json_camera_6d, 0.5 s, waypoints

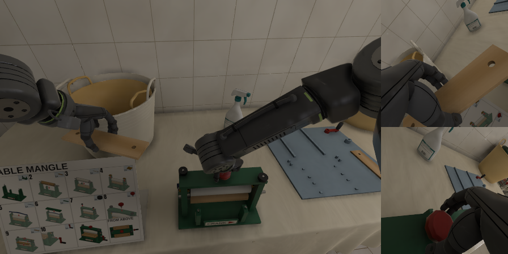R 102 141 532, -1 78 63, 65 -47 59, 56, tips 12 5 105, 20 74 106, 5 74 105, -8 36 48, -18 34 44. L -209 30 407, 1 78 63, -29 60 -74, 47, tips 13 -10 104, 20 -70 106, 5 -70 105, -8 -36 47, -18 -35 43. Base. Camera 663, 0 -77 -63
{"right": {"position": [0.102, 0.141, 0.532], "rotation": [-0.757, -0.417, 0.503, 0.653, -0.475, 0.590], "gripper": 0.056, "thumb": [0.012, 0.005, 0.105], "index": [0.020, 0.074, 0.106], "middle": [0.005, 0.074, 0.105], "ring": [-0.008, 0.036, 0.048], "little": [-0.018, 0.034, 0.044]}, "left": {"position": [-0.209, 0.030, 0.407], "rotation": [0.957, 0.176, -0.231, -0.290, 0.602, -0.744], "gripper": 0.047, "thumb": [0.013, -0.010, 0.104], "index": [0.020, -0.070, 0.106], "middle": [0.005, -0.070, 0.105], "ring": [-0.008, -0.036, 0.047], "little": [-0.018, -0.035, 0.043]}, "base": [0.000, 0.000, 0.000]}

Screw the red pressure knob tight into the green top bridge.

{"right": {"position": [0.102, 0.124, 0.521], "rotation": [-0.757, -0.417, 0.503, 0.653, -0.474, 0.590], "gripper": 0.061, "thumb": [0.012, 0.002, 0.104], "index": [0.020, 0.076, 0.106], "middle": [0.005, 0.077, 0.105], "ring": [-0.008, 0.034, 0.054], "little": [-0.018, 0.034, 0.047]}, "left": {"position": [-0.184, 0.038, 0.413], "rotation": [0.958, 0.172, -0.229, -0.286, 0.603, -0.744], "gripper": 0.032, "thumb": [0.014, -0.029, 0.101], "index": [0.018, -0.060, 0.105], "middle": [0.005, -0.061, 0.103], "ring": [-0.008, -0.035, 0.047], "little": [-0.018, -0.035, 0.042]}, "base": [0.000, 0.000, 0.000]}
